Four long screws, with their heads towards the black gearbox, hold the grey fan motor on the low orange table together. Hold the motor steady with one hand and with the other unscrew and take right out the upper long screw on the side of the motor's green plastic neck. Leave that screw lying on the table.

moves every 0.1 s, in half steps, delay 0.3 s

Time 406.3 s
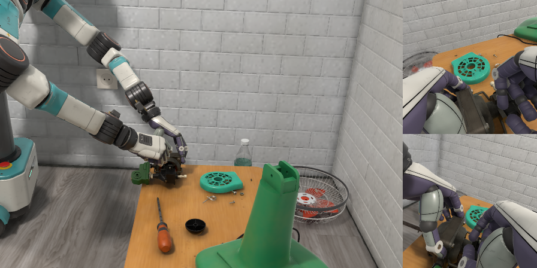C525 R472652534514588545598483503000t518537604i519559604m506537587r492531578l482532571e394564470 L479656543496588453400493495073t514492622i521402621m505404623r488405620l472409604e414593634

hold
R500502504
R500506506502500500500
R499510510504500502500
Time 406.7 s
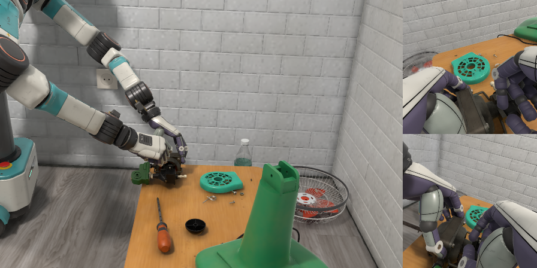C525 R472652534514588545598483503000t518537604i519559604m506537587r492531578l482532571e394564470 L479656543496588453400493495073t514492622i521402621m505404623r488405620l472409604e414593634

R499514514504498504500
R501514516
R499514516502500502500
R499510514502500502500 Lt500455486i500527503r499505501
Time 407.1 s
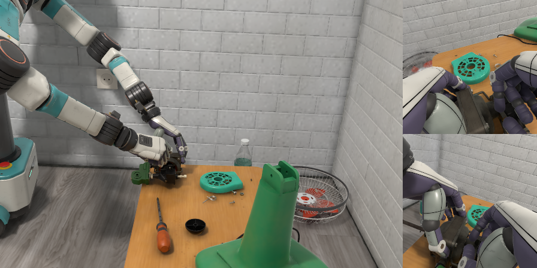C525 R472654535513588546599483503000t518537604i519559604m506537587r492531578l482532571e394565470 L479656543496588453400493495073t514492622i521402621m505404623r488405620l472409604e414593634

R499504510
R500502508e510498503
Re510496503
hold
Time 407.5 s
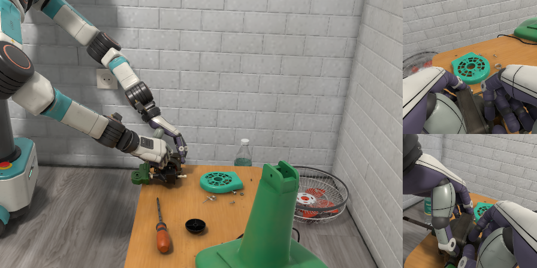C525 R472656539511587548599485504000t518537604i519559604m506537587r492531578l482532571e395568472 L479656543496588453400493495074t514492622i521402621m505404623r488405620l472409604e414593633

hold
hold
hold
hold
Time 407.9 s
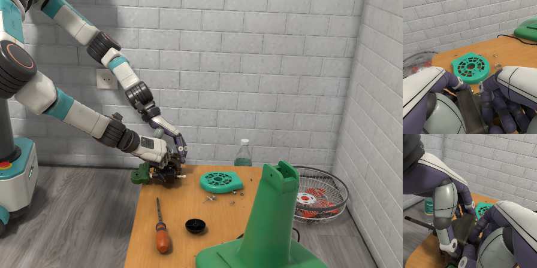C525 R472657539511587548599485504000t517537604i519558604m506537587r492531578l482532571e396568472 L479656543496588453400493496074t513492622i522402621m505404623r488404620l472409604e414593634

hold
hold
Ri499501501
hold
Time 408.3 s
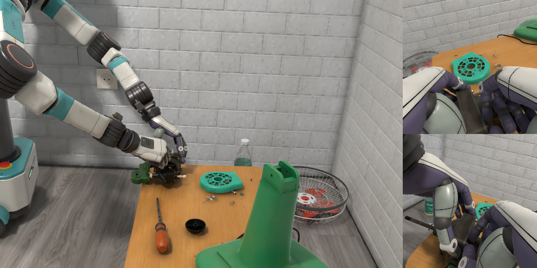C525 R472657539511587548599485504000t517537604i519558604m506537587r492531578l482532571e397568472 L479656543496588452400493496074t513492622i522402621m505404623r488404620l472409604e414593634

Rt501500501 Lt503455486
hold
hold
hold
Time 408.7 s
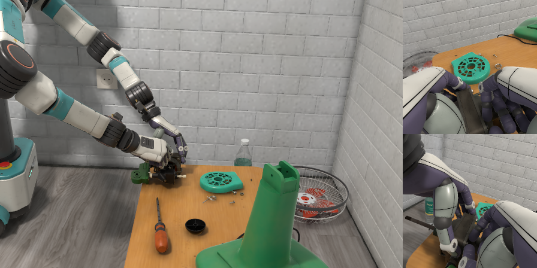C525 R472657539511587548599485504000t517537604i519559604m506537587r492531578l482532571e397568472 L479656543496588452400493495074t512492622i522402621m505404623r488404620l472409604e414593634

Rt501499501
hold
Ri500500499
hold
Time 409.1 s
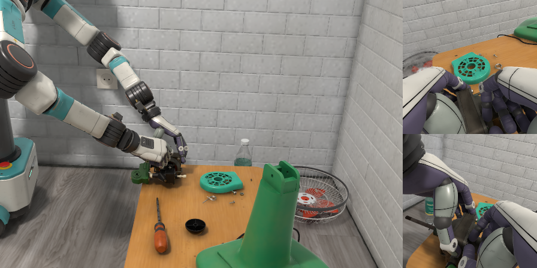C525 R472657539511587548599485504000t517538604i519559604m506537587r492531578l482532571e397568472 L479656544496588453400493496074t512492622i522402621m505404623r488404620l472409604e414593634

Lt504455486i498528502
hold
Rt501498501
hold
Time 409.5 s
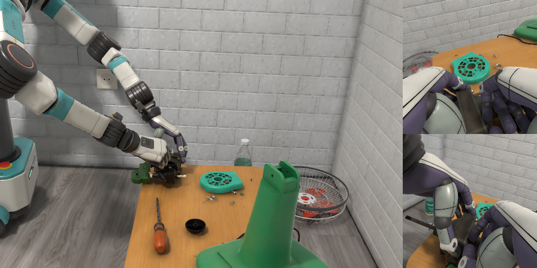C525 R472657539511587548599485504000t517538604i519559604m506537587r492531578l482532571e397568472 L479656544496588453400493496074t512492622i522402621m505404623r488404620l472409604e414593634

hold
hold
hold
hold
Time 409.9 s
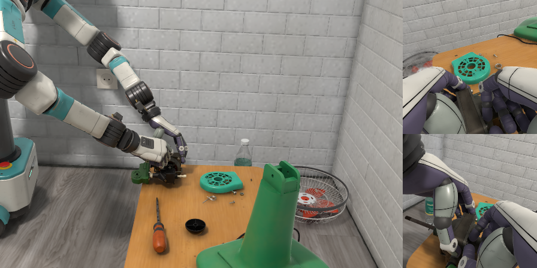C525 R472657539511587548599485504000t518538604i519559604m506537587r492531578l482532571e397568472 L479656544496588453400493496073t513491622i521402621m505404623r488404620l472409604e414593634

hold
hold
Lt505455486r499505501
hold
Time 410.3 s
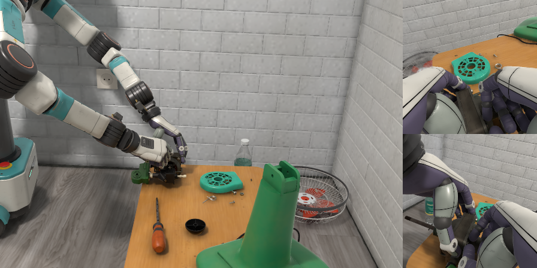C525 R472657539511587548599485504000t517537604i519559604m506537587r492531578l482532571e397568472 L479656544496588453400493496073t513491622i521402621m505404623r488404620l472409604e414593634

Rt501498502
hold
hold
hold
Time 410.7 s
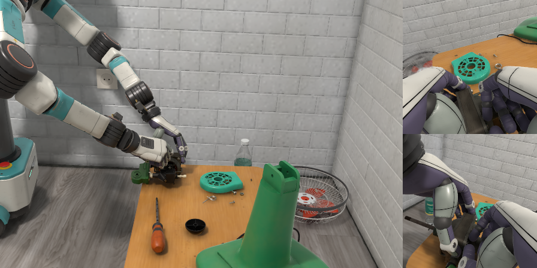C525 R472657539511587548599485504000t517537604i519559604m506537587r492531578l482532571e397568472 L479656544496588453400493496073t513491622i521402621m505404623r488404620l472409604e414593634

hold
hold
hold
hold
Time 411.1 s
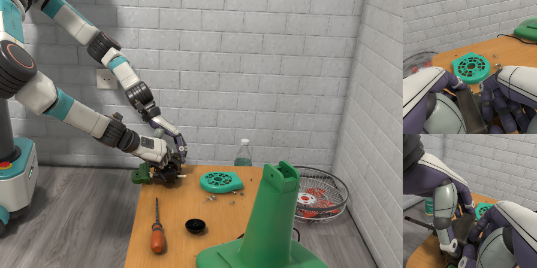C525 R472657539511587548599485504000t517537604i519559604m506537587r492531578l482532571e397568472 L479656544496588453400493496073t514491622i521402621m505404623r488404620l472409604e414593634

hold
hold
hold
hold
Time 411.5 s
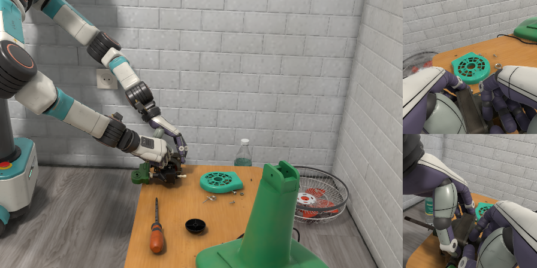C525 R472657539511587548599485504000t517537604i519559604m506537587r492531578l482532571e397568472 L479656544496588453400493496073t514491622i521402621m505404623r488404620l472409604e414593634

Rt502497501
hold
hold
hold
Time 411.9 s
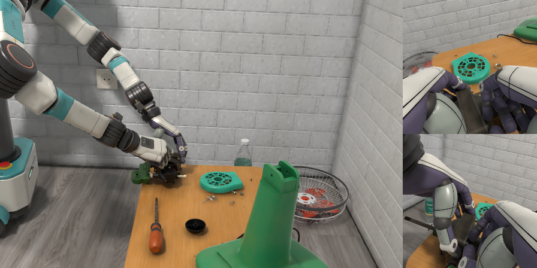C525 R472657539511587548599485504000t517537604i519559604m506537587r492531578l482532571e397568472 L479656544496588453400493496073t514491622i521402621m505404623r488404620l472409604e414593634

R498500504t501501500i500499500m500499499r500500499
Rt501504498i501496498m500498497r500499497l501499498
Rt501506497i501494497m500498496r500499496l502499496
Rt501506497i501494497m500498496r500499496
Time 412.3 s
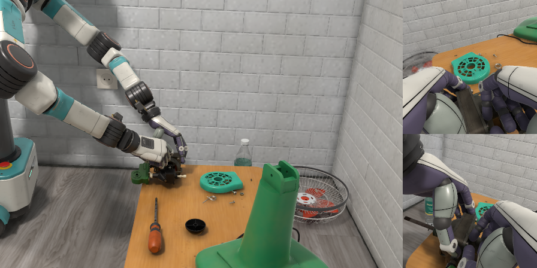C525 R472657539511587548599485504000t517536604i519559604m506537587r492531578l482532571e397568472 L479656544496588453400493496073t514492622i521402621m505404623r488404620l472409604e414593634

R500500504500506500500t501506497i501493496m500498496r500499496l502499496
R500500506500518500500t501506498i502493496m500498496r500499496l502499496
R498500506500522500500m500499496r500499496l501499496
Rt501506498i501493496m500499496r500499496l501499496
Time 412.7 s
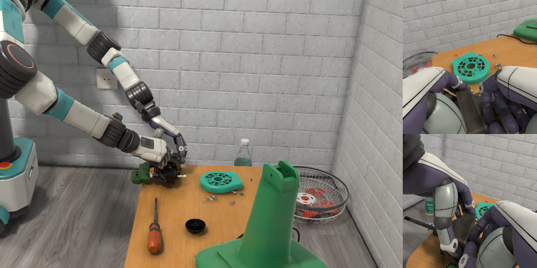C525 R472657539511587548599485504000t518541601i519556602m506535583r492530575l483531567e397568472 L479656544496588453400493496073t514492622i521402621m505404623r488404620l472409604e414593634

Rm500499496r500499496l501500497
Rm500499496r500499496l501500497
R498498506500500500500i500493496m500499496r500499496
Rm501499496r500499496l500501498
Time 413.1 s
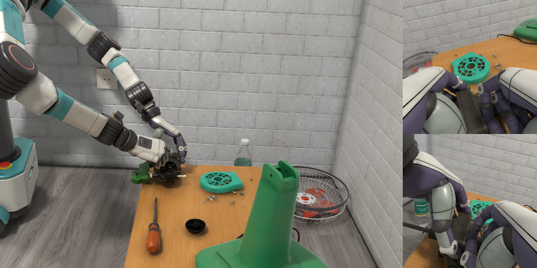C525 R473657539517587546599485492000t518544601i522554602m506533579r492529571l483530562e397568473 L479656544496588453400493496073t514492622i521402621m505404623r488404620l472409604e414593634

Rr500500496
R500500506t500504498i500494496m500500497r500500496l500501498
Rt499499501i499499499m500500496r500500496l500500497
Rt500497502i499500500m500501499r499501498l500500501
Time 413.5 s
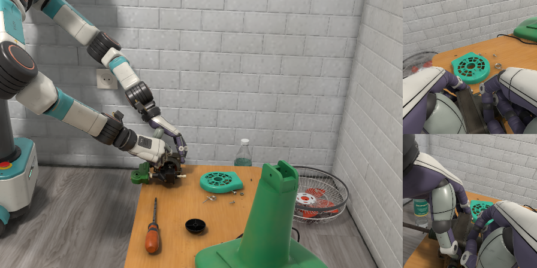C525 R472657539517587546599486491000t518544601i521554602m507532574r492528567l484530559e397568473 L479656544496588453400493496073t514492622i521402621m505404623r488404620l472409604e414593634

Rt501501500i501497499m500501503r499501501l501500504
Rt501505497i501494496
Rt501507497i501493496m500501501r500501499l501500502
Ri502492496m500500498l501500500
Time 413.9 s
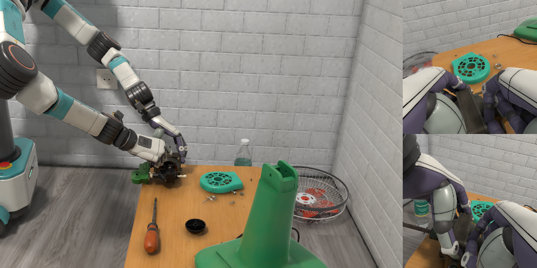C525 R472657540517587546599486492000t517543601i520554602m507532570r492528563l483531556e397568473 L479656544496588453400493496073t514492622i521402621m505404623r488404620l472409604e414593634

Rr500500497l500500499
Rt502506497m500500498 Lt503455486r500504500
hold
R498494498t501504498i501495497m500500502r500500501l500500502
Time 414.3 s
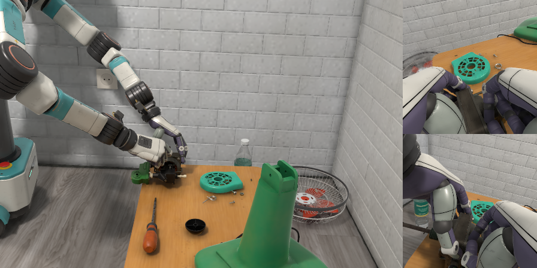C525 R473657540517587546599485492000t517544601i520554602m507532572r492529565l483531558e397568473 L479656544496588453400493496073t514492622i521402621m505404623r488404620l472409604e414593634

R499488490t501499501i500500499m499502506r499501507l501499505 Lr500505501
R500478468498500500500t500494502i499504501m499501511r499501506l500501508
R495470446494500502500t500494503i499505502m499503512r499502510l500502511
R488474427488502505500t500495502
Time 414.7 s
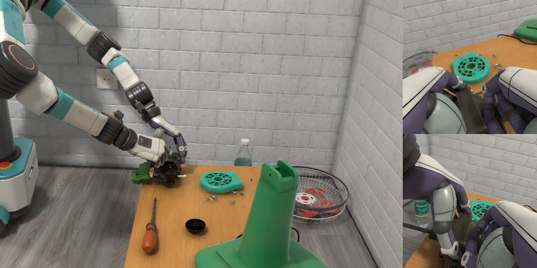C525 R472656539516587546599486492000t517544602i520554602m507532572r492529565l482530558e397567472 L479656544496588453400493496073t514491622i521402621m505404623r488404620l472409604e414593634

R481484415484504507500m500503506
R475492407482502507500t500499500r500500502
R471498404479502509500m500501502r500500501l500501502
R471506404479504509500
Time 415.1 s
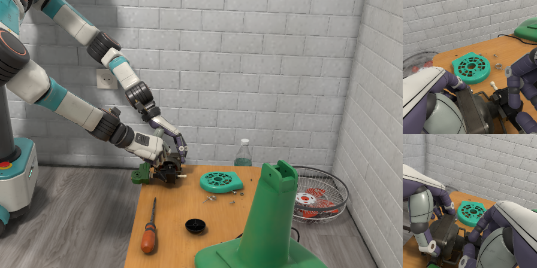C525 R470651526515590540599487492000t517537604i519559604m506535584r491531577l482532569e393555468 L479656544496588453400493495073t514492622i521402621m505404623r488405620l472409604e414593634

R469516404482504507500
R467524404482502507500
R465526406482502507500
R467528408482504507500
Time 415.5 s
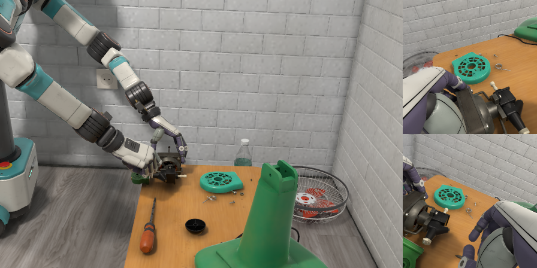C525 R465651507511596528599492491000t517537604i519559604m506536586r491531579l482532570e390548465 L479656544496588453400493495073t514492622i521402621m505404623r488405620l472409604e414593634

R467528408484504507500
R467528408484502507500
R467530408484502507500
R476534423486502505500
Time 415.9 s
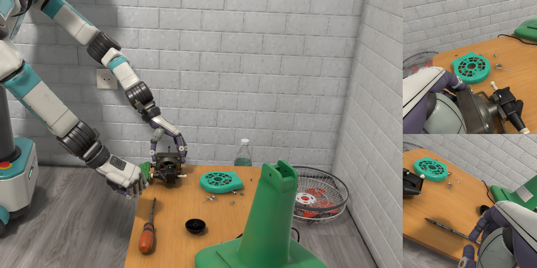C525 R458657485506599514599495490000t517537604i519559604m506536586r491531579l482532570e388544465 L479656544496588453400493495073t514491622i521402621m505404623r488405620l472409604e414593634

R485540441490502503500
R496544462
R505540478498500502500
R511526489
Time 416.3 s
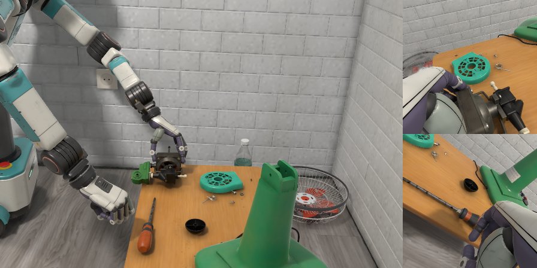C525 R451663466501600502599499488000t517537604i519559604m506536586r491531579l482532570e387545465 L479656544496588453400493495073t514491622i521402621m505404623r488405620l472409604e414593634

R510512493
R510504497
R510500499
R510498499
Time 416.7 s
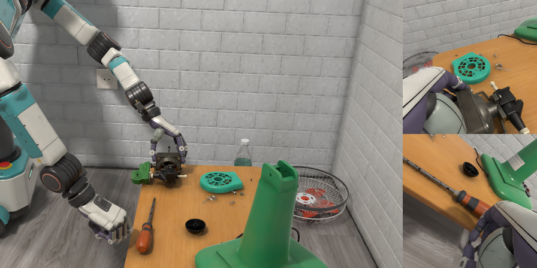C525 R452672460500600500599500488000t517537604i519559604m506536586r491531579l482532570e389553466 L479656544496588453400493495073t514491622i521402621m505404623r488405620l472409604e414593634

R510500499
R508500498
R506500500
R508500498
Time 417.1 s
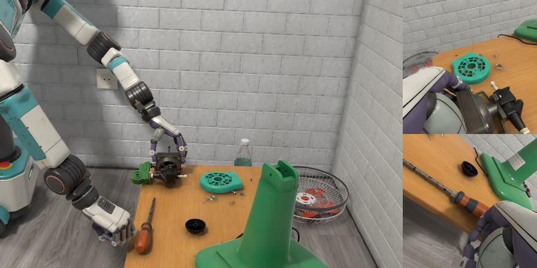C525 R454672459500600500599500488000t517537604i519559604m506536586r491531579l482532570e389554466 L479656544496588453400493495073t514491622i521402621m505404623r488405620l472409604e414593634

R508500498
R506500498
R506500498
R508498500
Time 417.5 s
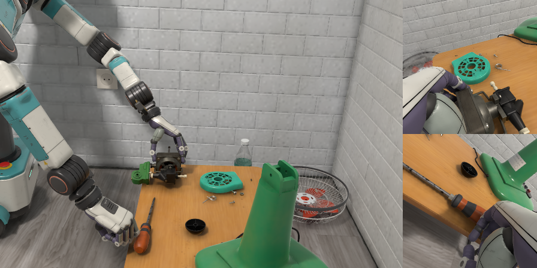C525 R456672459500600500599500488000t517537604i519559604m506536586r491531579l482532570e390555467 L479656544496588453400493495073t514491622i521402621m505404623r488405620l472409604e414593634

R508498500
R506500498
R506500498
R506500498
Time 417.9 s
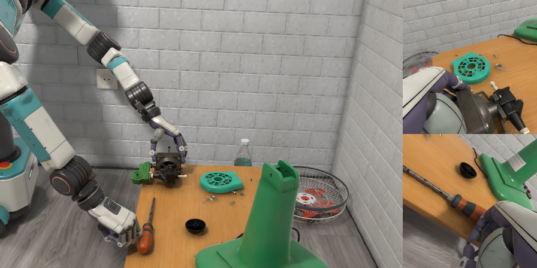C525 R457672459500600500599500488000t517537604i519559604m506536586r491531579l482532570e390556467 L479656544496588453400493495073t514491622i521402621m505404623r488405620l472409604e414593634

R506500498 Lt501455486m501519499r499504500
R504500500
R504500500
Lr500505501
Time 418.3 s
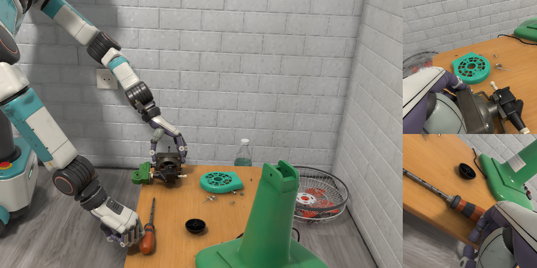C525 R459672459500600500599500488000t517537604i519559604m506536586r491531579l482532570e391557467 L479656544496588453400493495073t514491622i521402621m505404623r488405620l472409604e414593634

hold
hold
Ri500500499 L494508500
L496506500
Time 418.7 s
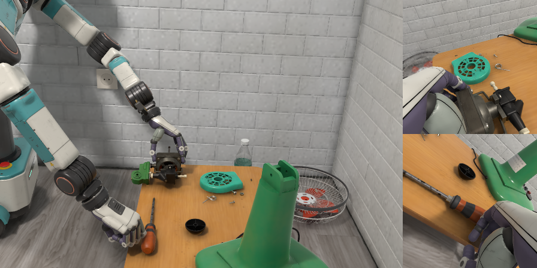C525 R460672459500600500599500488000t517537604i519559604m506536586r491531579l482532570e391557467 L479656543496588453400493495073t514491622i521402621m505404623r488404620l472409604e414593634

R498498500 L498504500
R496494502 L498502500
R494486506500500496500
R491476512502498494500
R491460520505496490500
R494448532507494484500
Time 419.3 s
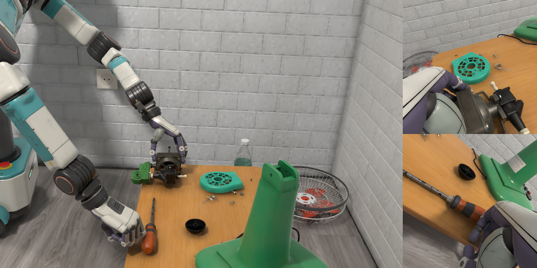C525 R459671459500600500599500488000t517537604i519559603m506537586r491531579l482533570e391556467 L479656543496588453400493495073t513492622i521402621m505404623r488404620l472409604e414593634

R496446536507492482500
R498448534507492482500
R497462524507496486500
R497478516504498492500
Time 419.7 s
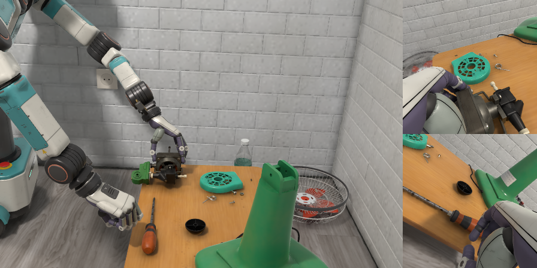C525 R458662464510599504599490491000t517537604i519559603m506537586r491531579l482533570e388549465 L479656543496588453400493495073t513492622i521402621m505404623r488404620l472409604e414593633

R500490508
R500496502
hold
hold
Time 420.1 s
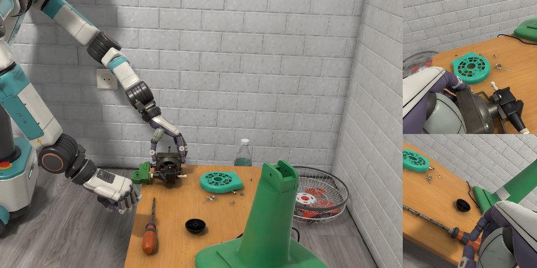C525 R458655469518598508598482494000t517537604i519559603m506537586r491531579l482533570e387542464 L479656543496588453400493495073t513492622i521402621m505404623r488404620l472409604e414593633

hold
hold
Ri500501501
Rt500495505i498507508
Rt500483513i496522516
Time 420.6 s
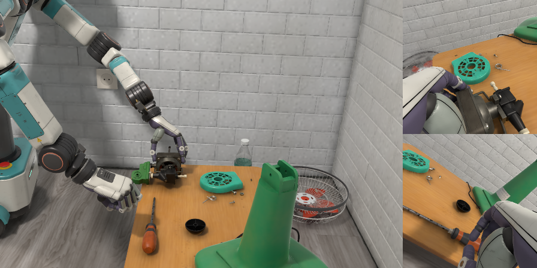C525 R458655469518598508598482494000t517537604i519559603m506537586r491531579l482533570e387542464 L479656544496588453400493495073t513492622i521402621m505404623r488404620l472409604e414593633

Rt500466517i497536514
Rt500461512i498533507 Lt503455486r499504500
Rt499472505i500523499
Rt499484500
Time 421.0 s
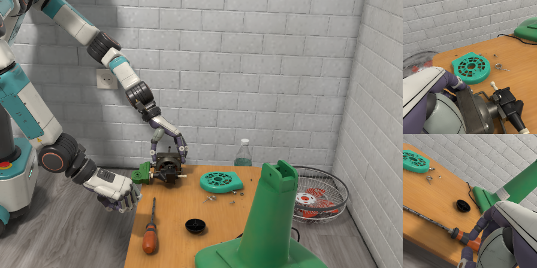C525 R458655469518598508598482494006t517531610i517567613m506537586r491531579l482533570e387542464 L479656544496588453400493495073t513492622i521402621m505404623r488404620l472409604e414593633

Lr499506501
Rt498497500
R500498502500500498500t498503500i500499501
R502498508502498496500t499507500i500495502
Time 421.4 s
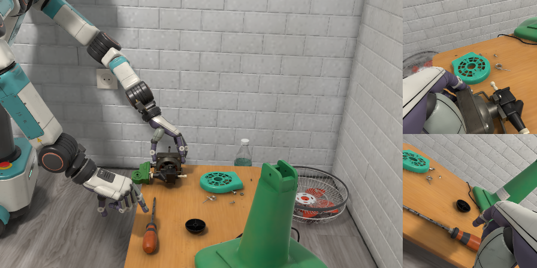C525 R458655469518598508598482494061t517493622i515602619m506537586r491531579l482533570e387542464 L479656544496588453400493495073t513492622i521402621m505404623r488404619l472409604e414593634

R503496516502498494500t500510500i500492503
R506494530505496490500t500511500i500491503
R508492542507494486500t500511500i500492502
R509490549507494482500t500511500i500491502
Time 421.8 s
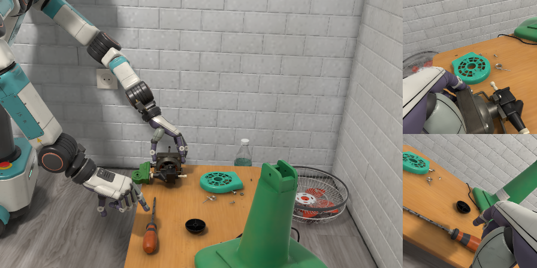C525 R458654470519598508598481495060t515494622i515601619m506537586r491531579l482533570e387542464 L479656544496588453400493495073t513492622i521402621m505404623r488405620l472409604e414593634

R511490549507494482500t500510500i500491502
R511490551507494482500t500507500i500490501
R511490551507494482500t500505500i500489501
R509490553507492482500t500504500i500489500
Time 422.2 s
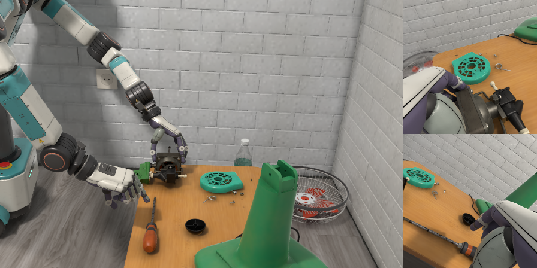C525 R460653479529595513596471497041t515507622i515590622m506537586r491531579l482533570e387543464 L479656544496588453400493495073t513492622i521402621m505404623r488405620l472409604e414593634

R511490551507492482500t500504500i500490500
R511490551507494482500t500505500
R511490551507494482500t500507500i500494500
R511490551507492482500t500507500i500493500
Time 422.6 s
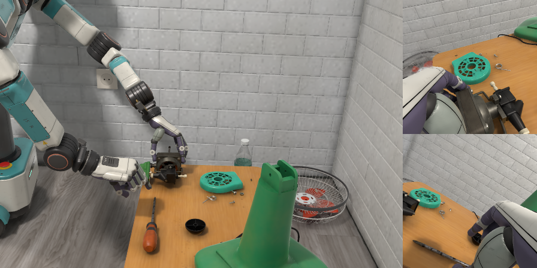C525 R463651490540589520591459500027t515515622i515577623m506537586r491531579l482533570e388547465 L479656544496588453400493495073t513492622i521402621m505404623r488405620l472409604e414593634

R511490551507492480500t500507499i500493499
R511490551509494480500t500509499i500494499
R511490551509494482500t500510500
R511492549507494484500t500503500i500501500e513530511
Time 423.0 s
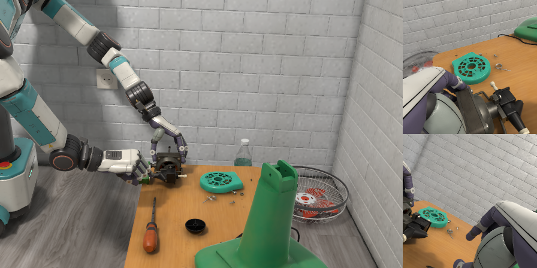C525 R466648503552581528584445503014t515523622i515567623m506537586r491531579l482533570e389554466 L479656544496588453400493495073t513492622i521402621m505404623r488405620l472409604e414593634

R512494545505494486500t500503500
R510498539505496488500t500502500
R504504532502498494500
R502506528i500501500
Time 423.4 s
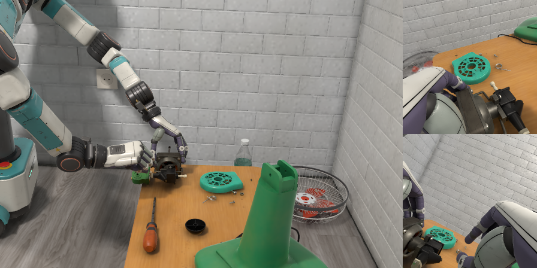C525 R469646513559573534577436503003t515532622i516563622m506537586r491531579l482533570e390560468 L479656544496588453400493495073t513492622i521402621m505404623r488405620l472409604e414593634

R501508524t500507498i500497500m500499499r500500498l501500500
R501510524t499500500i499506501m500500501r500500499
R501510524t500499500i500502500
R501510522i500499500m500500501l500500501
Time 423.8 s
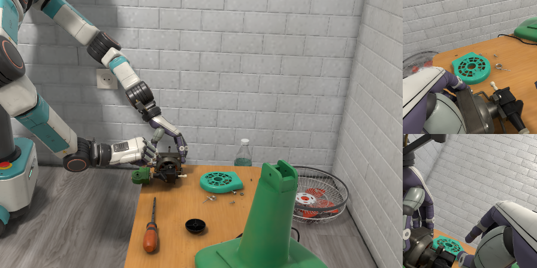C525 R470647522563569536573432503002t515534622i516565622m506537586r491531579l482533570e392565470 L479656544496588453400493495073t513492622i521402621m505404623r488405620l472409604e414593634

R501510522
R503510522i500498500
R503510522i501497499
R501510522t501509497i502491498m500500499r500500499l501500500
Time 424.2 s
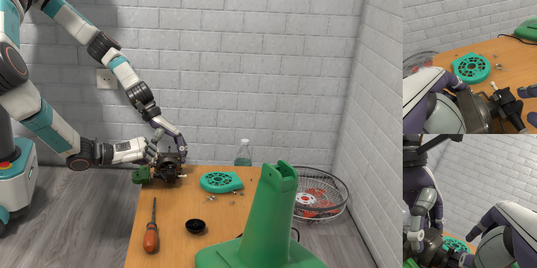C525 R471649527563569536573432503002t515534622i515565623m506536587r491531578l482532570e393569472 L479656544496588453400493495073t513492622i521402621m505404623r488405620l472409604e414593634

R501508522t500499500i500503500r500500499
R501508522t500499501i499504501r500500499
R501508518t499496502r500499500
R501506514m500500501r500499500
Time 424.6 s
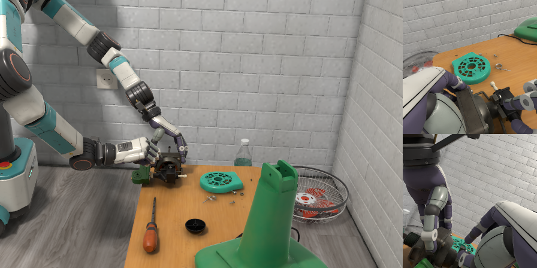C525 R471651531562569536573432503000t516535621i516561622m506536587r491531578l482532570e393572473 L479656544496588453400493495073t513492622i521402621m505404623r488405620l472409604e414593634

R502502508i500498500r500500499
Rt501507498i501493499m500500499
Rt502520492i503480495m500499496r500499497l501500497
Rt500499500i500499500m500501500r499500500l500501501
